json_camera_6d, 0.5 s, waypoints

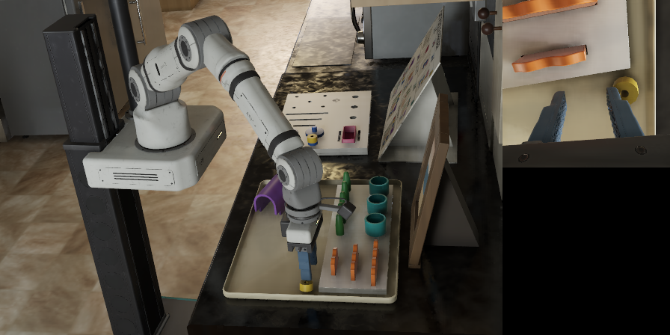R 115 197 1512, 11 87 48, -27 49 -83, 41. Base. Camera 939, -11 -87 -48
{"arm": {"position": [0.115, 0.197, 1.512], "rotation": [0.955, 0.034, -0.293, -0.272, 0.488, -0.829], "gripper": 0.041}, "base": [0.000, 0.000, 0.000]}

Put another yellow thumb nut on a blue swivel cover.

{"arm": {"position": [0.106, 0.182, 1.481], "rotation": [0.990, -0.057, -0.132, -0.087, 0.495, -0.864], "gripper": 0.041}, "base": [0.000, 0.000, 0.000]}
